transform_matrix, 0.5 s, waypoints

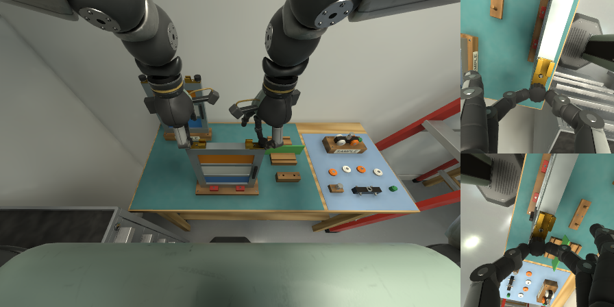R 397 -91 328, 0 0 -100, 93 37 0, 19, tips 0 -20 144, 23 78 145, 0 17 146, -23 78 145. L 397 118 328, 0 0 -100, -99 -17 0, 19, tips 0 19 144, 23 -84 143, 0 -18 146, -23 -83 143. Base. Head 0 55. Camera 126 0 647, 57 0 -82, 0 -100 0
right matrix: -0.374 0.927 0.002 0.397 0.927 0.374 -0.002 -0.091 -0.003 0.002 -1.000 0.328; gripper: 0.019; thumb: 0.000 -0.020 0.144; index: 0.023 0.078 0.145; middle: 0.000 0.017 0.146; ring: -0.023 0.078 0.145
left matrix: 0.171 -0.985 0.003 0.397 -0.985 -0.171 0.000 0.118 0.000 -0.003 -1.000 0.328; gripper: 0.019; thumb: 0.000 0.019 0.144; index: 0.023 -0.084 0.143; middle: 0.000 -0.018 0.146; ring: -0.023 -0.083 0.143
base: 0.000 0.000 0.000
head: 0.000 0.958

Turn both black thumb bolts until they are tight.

right matrix: -0.647 0.762 0.001 0.398 0.762 0.647 -0.001 -0.091 -0.002 0.000 -1.000 0.335; gripper: 0.021; thumb: 0.000 -0.021 0.144; middle: 0.000 0.018 0.146
left matrix: 0.472 -0.881 0.001 0.398 -0.881 -0.472 0.001 0.118 0.000 -0.001 -1.000 0.336; gripper: 0.021; thumb: 0.000 0.021 0.144; index: 0.023 -0.085 0.143; middle: 0.000 -0.018 0.145
